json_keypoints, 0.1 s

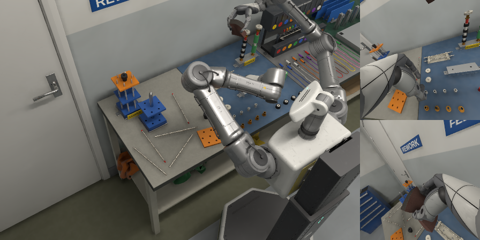R 665 -128 407, -43 73 -54, 86 51 0, 36, tips 13 19 135, 25 73 136, 7 71 136, -11 74 132. L 429 -66 208, 8 -19 -98, -93 -37 0, 9, tips 17 -33 123, 18 -69 124, 7 -47 80, -11 -44 72. Base. Camera -315 826 1362, 52 -34 -78, -54 -84 1
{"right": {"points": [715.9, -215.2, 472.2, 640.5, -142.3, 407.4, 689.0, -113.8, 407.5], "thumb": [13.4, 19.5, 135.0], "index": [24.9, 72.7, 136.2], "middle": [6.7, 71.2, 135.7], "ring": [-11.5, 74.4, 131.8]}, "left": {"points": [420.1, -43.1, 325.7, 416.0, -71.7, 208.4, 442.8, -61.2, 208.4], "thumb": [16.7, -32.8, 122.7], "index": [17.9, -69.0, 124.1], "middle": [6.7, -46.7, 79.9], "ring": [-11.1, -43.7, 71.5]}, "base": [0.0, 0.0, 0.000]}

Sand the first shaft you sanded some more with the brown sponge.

{"right": {"points": [715.4, -217.3, 472.2, 646.4, -140.6, 407.5, 682.2, -119.6, 407.6], "thumb": [14.7, 28.2, 134.7], "index": [24.6, 69.4, 135.2], "middle": [6.6, 67.8, 134.6], "ring": [-11.5, 72.1, 131.3]}, "left": {"points": [419.5, -44.9, 325.8, 415.5, -73.4, 208.5, 442.3, -62.9, 208.5], "thumb": [16.7, -32.6, 123.3], "index": [17.9, -68.4, 123.9], "middle": [6.5, -47.0, 80.3], "ring": [-11.1, -43.7, 71.6]}, "base": [0.0, -0.1, 0.000]}
